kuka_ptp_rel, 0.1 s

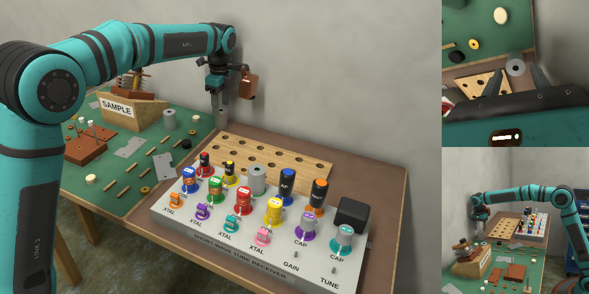R joints -13 20 83 0 77 86, 831 180 84, 0 0 -100, 95 30 0, 57. Camera 187 -498 598, 55 58 -59, 72 -69 -1

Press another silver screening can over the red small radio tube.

PTP_REL {A1 -0.03, A2 0.13, A3 0.83, A4 0.00, A5 -0.97, A6 0.04}
